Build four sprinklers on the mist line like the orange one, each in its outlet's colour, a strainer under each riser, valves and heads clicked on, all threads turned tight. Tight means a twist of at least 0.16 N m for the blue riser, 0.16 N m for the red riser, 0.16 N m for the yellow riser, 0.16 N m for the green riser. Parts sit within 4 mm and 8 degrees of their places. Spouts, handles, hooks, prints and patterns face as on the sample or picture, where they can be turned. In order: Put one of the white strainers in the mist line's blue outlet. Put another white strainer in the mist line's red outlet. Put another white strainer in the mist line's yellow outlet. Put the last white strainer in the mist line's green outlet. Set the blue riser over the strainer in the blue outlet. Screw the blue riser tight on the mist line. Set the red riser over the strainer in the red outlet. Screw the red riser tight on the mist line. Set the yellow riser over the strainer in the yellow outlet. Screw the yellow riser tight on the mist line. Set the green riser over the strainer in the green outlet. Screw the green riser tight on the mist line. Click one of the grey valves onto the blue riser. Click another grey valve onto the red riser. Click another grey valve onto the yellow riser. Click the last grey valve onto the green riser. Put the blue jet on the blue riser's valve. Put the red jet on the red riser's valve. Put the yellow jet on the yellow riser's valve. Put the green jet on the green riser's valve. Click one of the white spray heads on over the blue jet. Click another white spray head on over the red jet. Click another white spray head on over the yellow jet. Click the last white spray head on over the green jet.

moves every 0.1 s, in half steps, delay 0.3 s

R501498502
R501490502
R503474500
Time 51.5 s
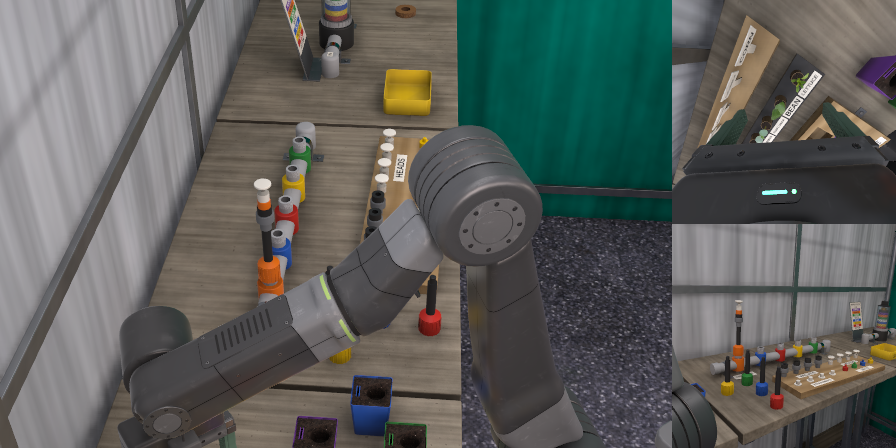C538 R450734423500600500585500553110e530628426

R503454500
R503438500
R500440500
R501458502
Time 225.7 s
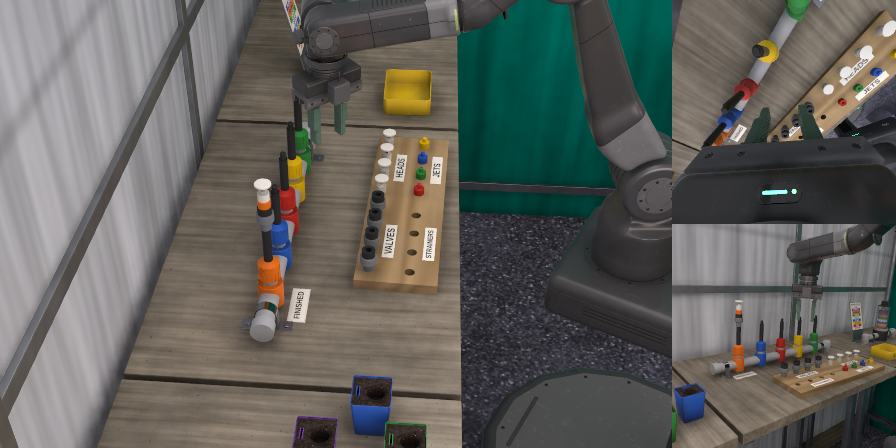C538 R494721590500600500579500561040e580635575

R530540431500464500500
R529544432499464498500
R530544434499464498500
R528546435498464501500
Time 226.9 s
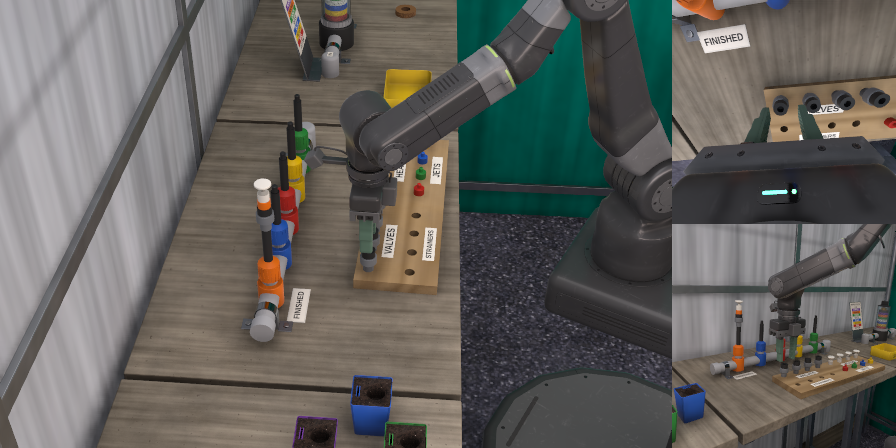C538 R509746550500600501512499599040e584634560

hold
R503502500
R500518500
R500534500
R501540502
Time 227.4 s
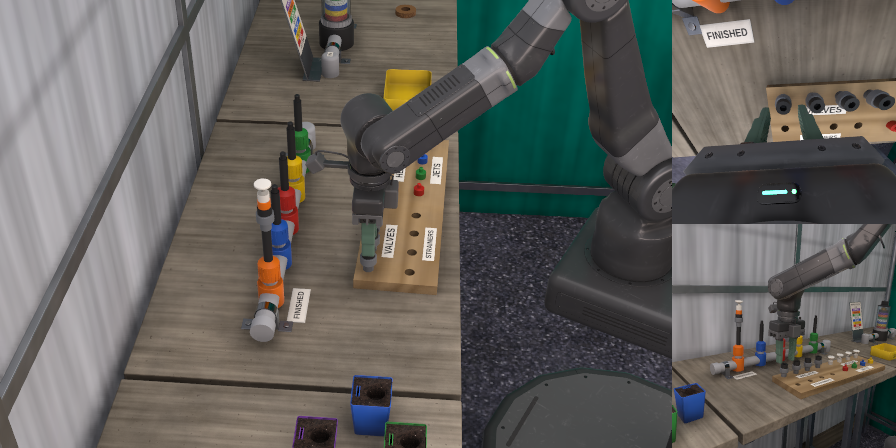C538 R510746550500600500510500599040e584634559

R501534502
R501520502
hold
hold
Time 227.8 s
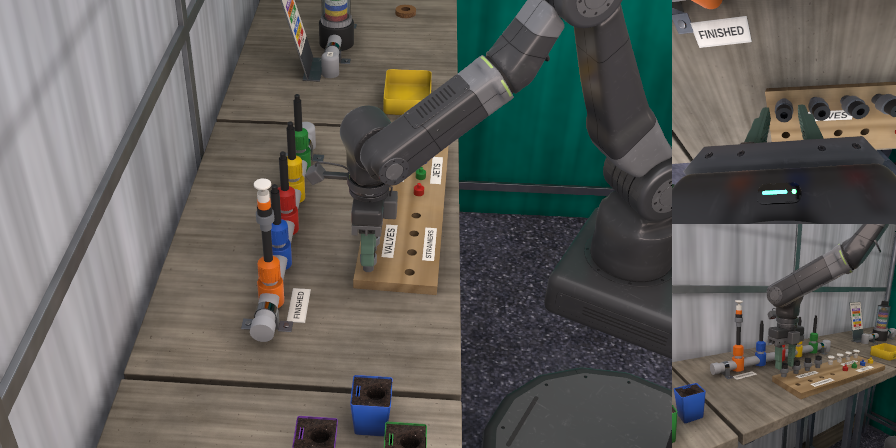C538 R509752549500600500510500599040e581636558

R503498500
R503498500500500500479
hold
hold
hold
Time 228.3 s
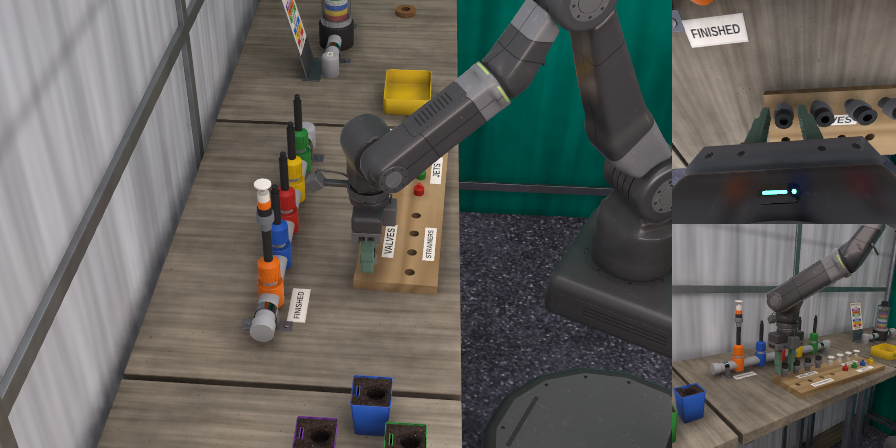C538 R509755549500600500510500599040e580636558

hold
hold
R501496502
R501478502
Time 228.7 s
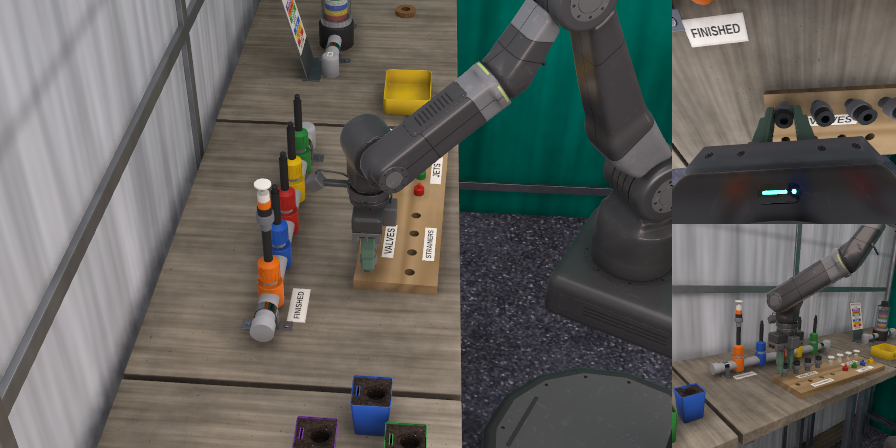C538 R509755549500600500510500599026e580636558

R500456500500500500490
R494428502
R481408505
R462404509
R446412512
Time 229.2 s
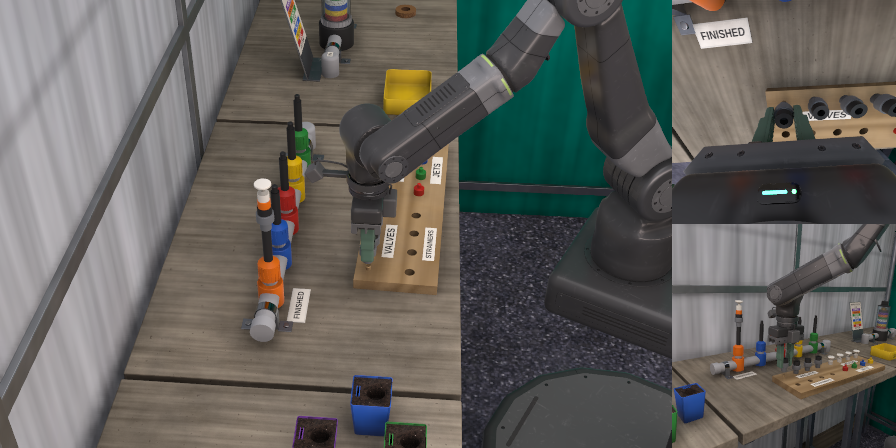C538 R509749549500600500510500599026e582635558

R434420516
R429424517
R422432517
R418442518
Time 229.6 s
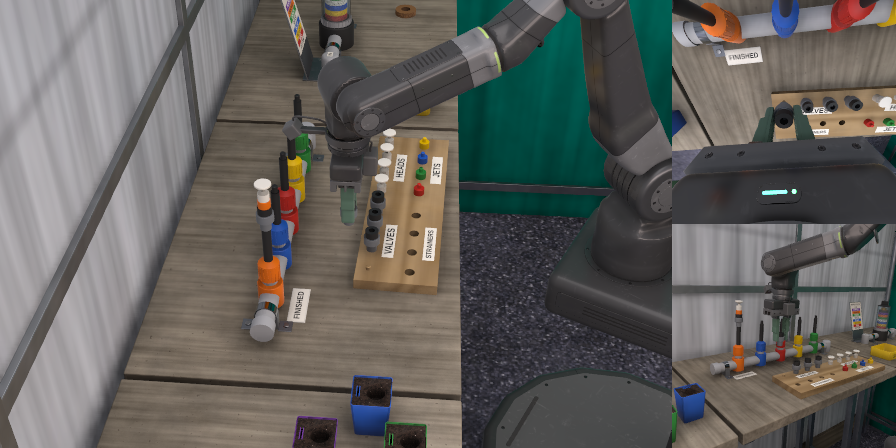C538 R499729551500600500510500599026e585633561

R418464518
R427482516
R446496512
R468502507
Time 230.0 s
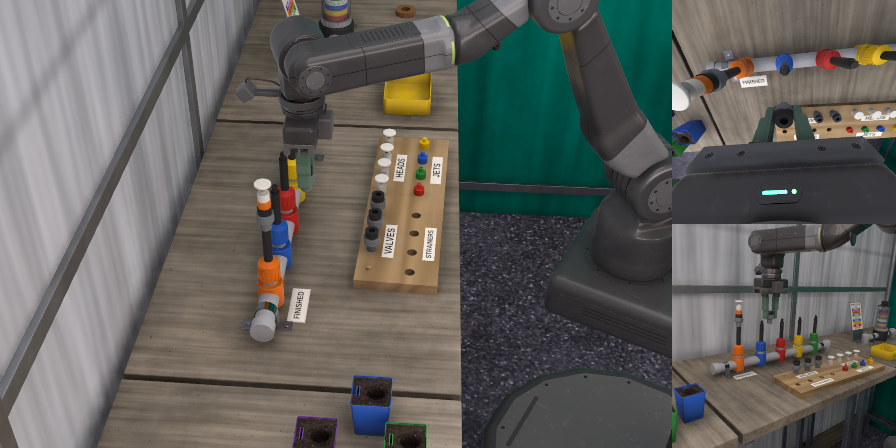C538 R482715555501600500510500599026e575639561

R488502504
R498500501
hold
hold
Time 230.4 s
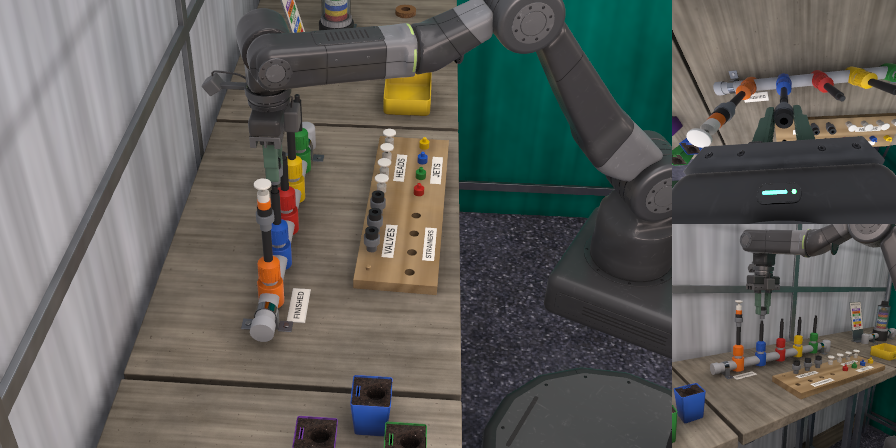C538 R471715557501600500510500599026e564646561

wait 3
R503502500
R504506499
R506508501
R504510502
R503518500
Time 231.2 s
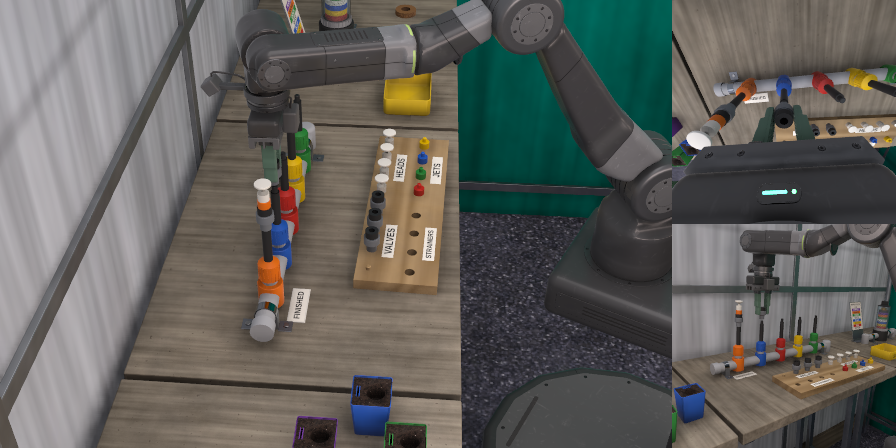C538 R471715557500600500510500599026e563647561

R503524500
R503532500
R503536500
R503538500
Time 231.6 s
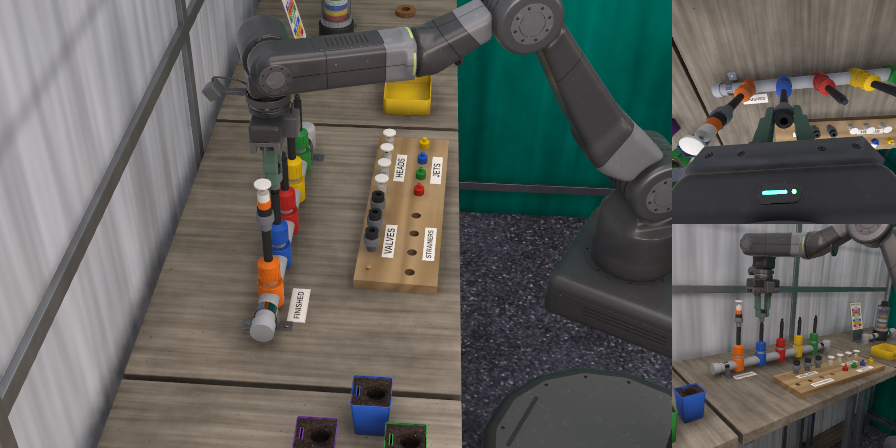C538 R471718557500600500510500599026e563647561

R501534502
hold
hold
R503516500
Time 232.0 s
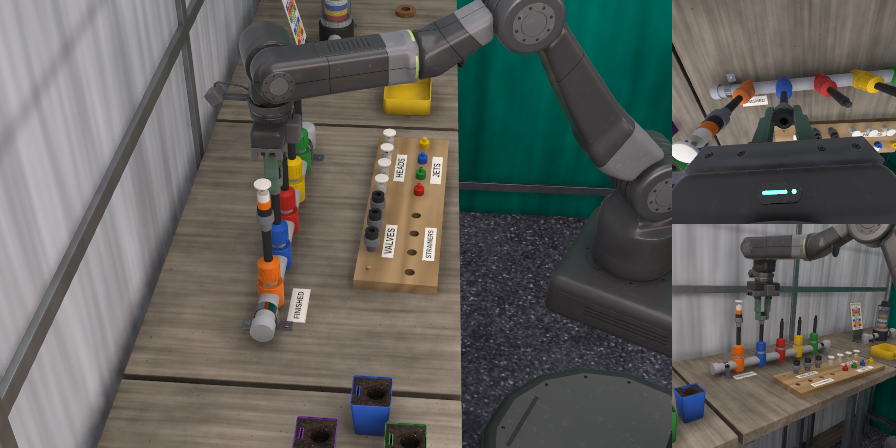C538 R471720557499600500510500599026e563646561

R503504500
R503498500
R503496500
R503494500
hold
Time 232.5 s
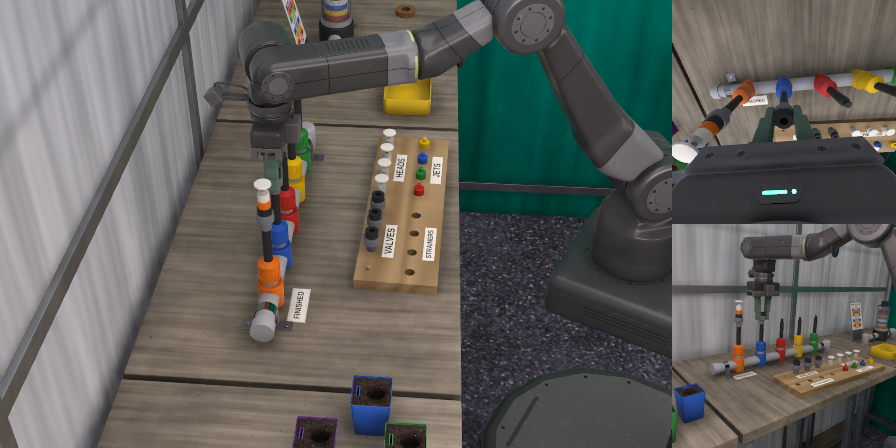C538 R471720557499600500510500599026e563647561

hold
R503494500500500500514
hold
hold
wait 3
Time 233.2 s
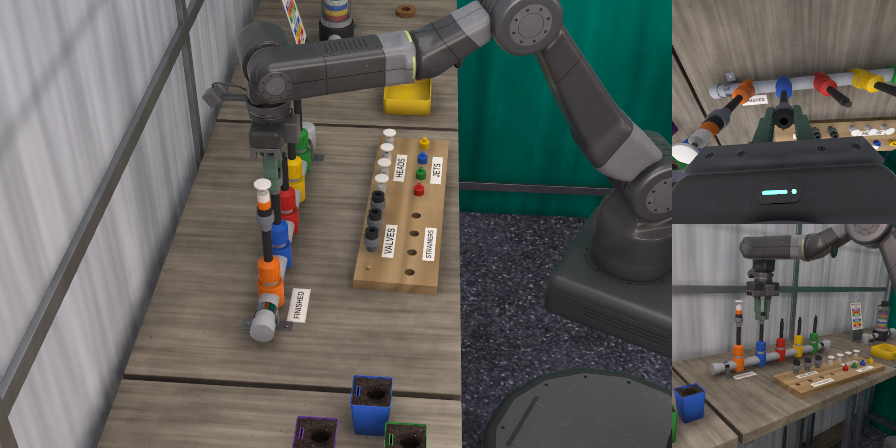C538 R471720557501600500510500599026e563647561

R503490500
R503470500
R506442501
R511416501
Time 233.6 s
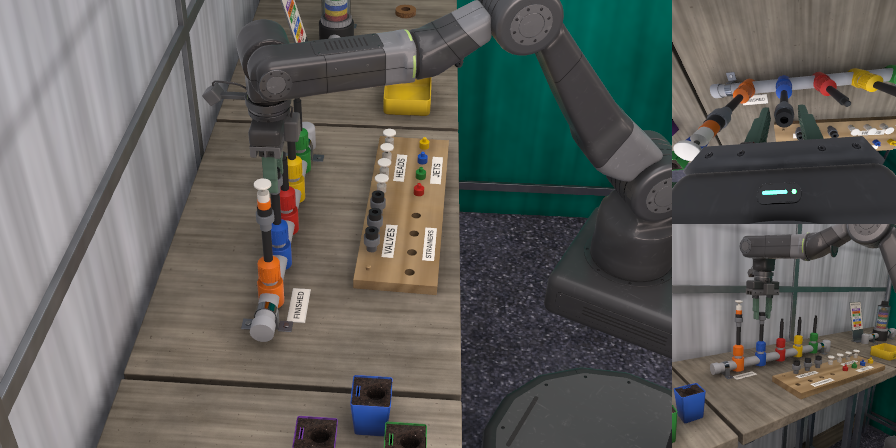C538 R471719557500600500510500599040e563647561

R529436505
R557494509
R576546510
R579568510
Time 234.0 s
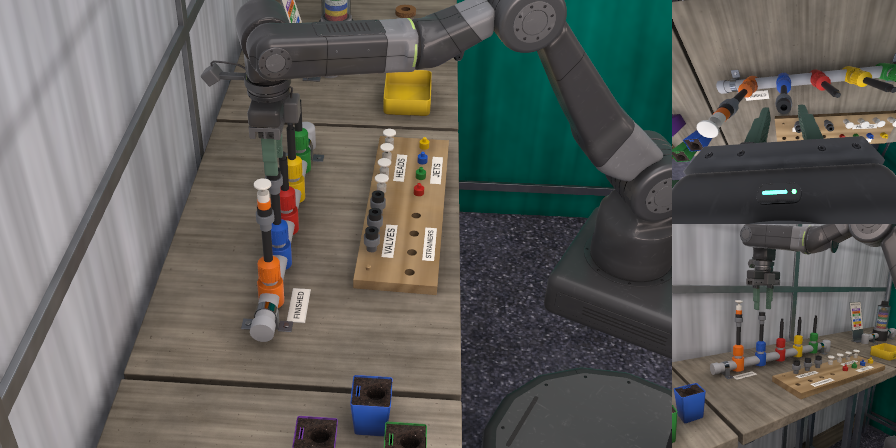C538 R472708557500600500510500599040e565645561

R573578509
R569582510
R569580510
R569580510
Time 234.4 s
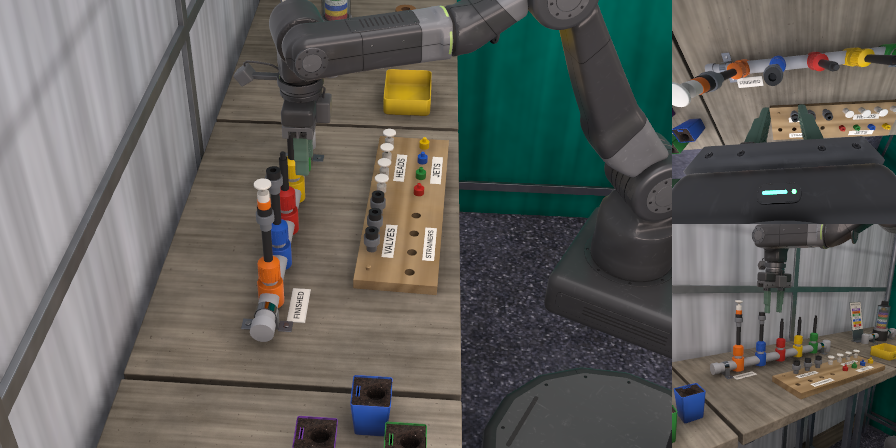C538 R486714559500600500510500599040e576637563

R566576510
R560572509
R549556508
R535538506
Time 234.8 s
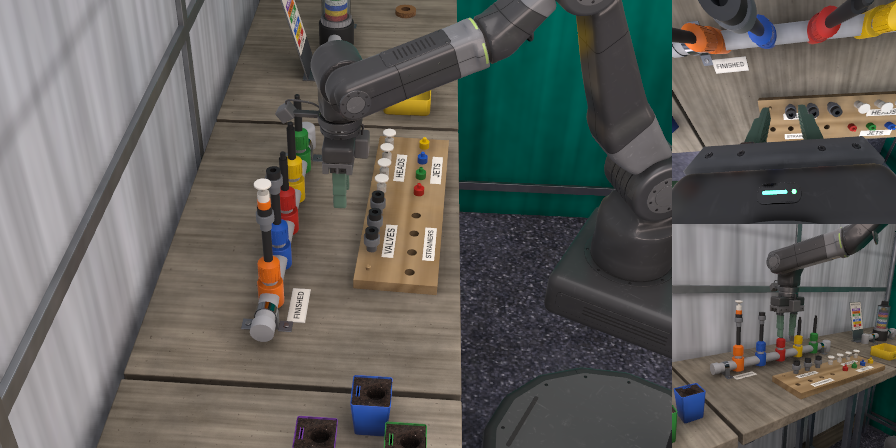C538 R500732561500600500510500599040e584633564

R521522504
hold
R503500500
hold
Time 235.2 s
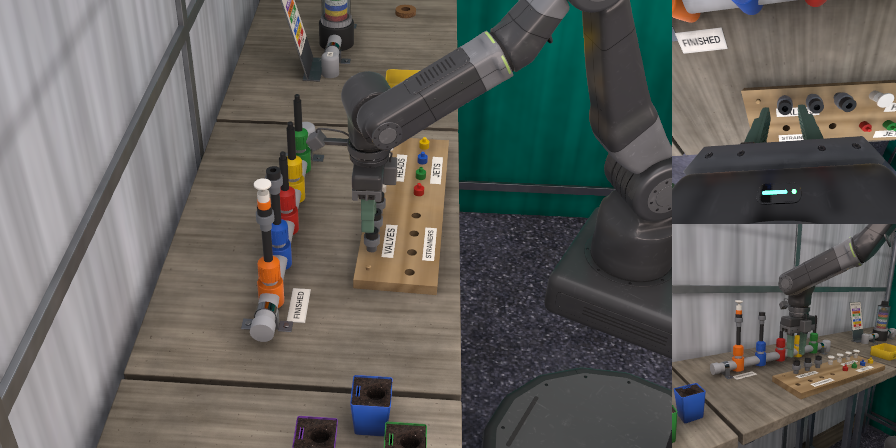C538 R510745562500600500510500599040e586632564

hold
R501518502
R501538502
R501544502
R503536500
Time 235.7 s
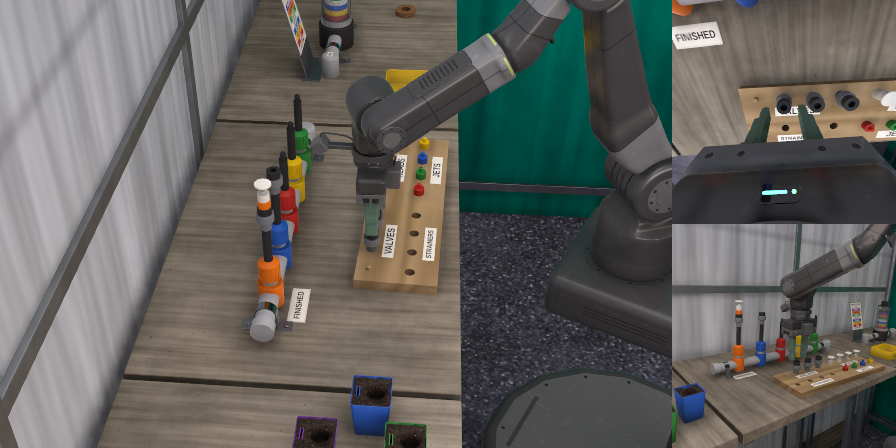C538 R511746562500600500510500599040e586632564

R503522500
hold
hold
hold
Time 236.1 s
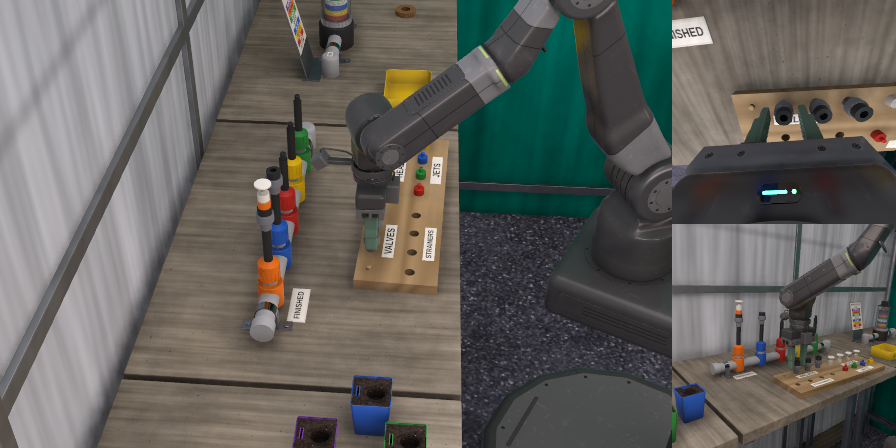C538 R511754562501600500510500599040e581635563

R501498502498500501479
hold
hold
R503498500
hold
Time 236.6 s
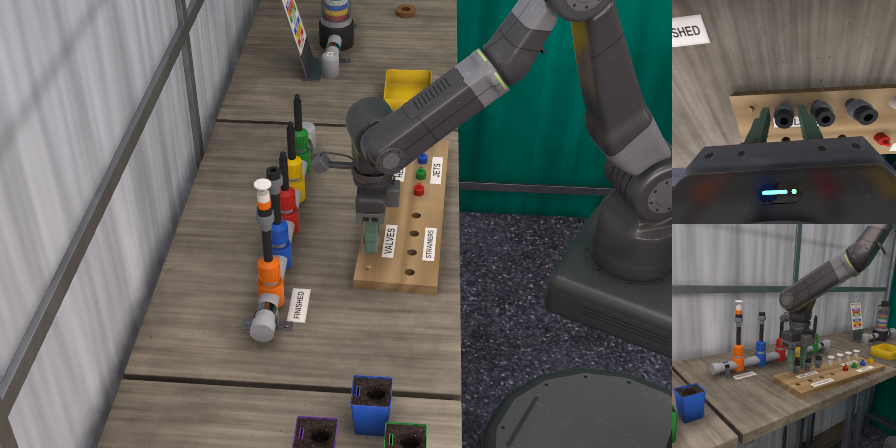C538 R511755562500600500510500599040e580635563

hold
hold
hold
R501486502500500500490
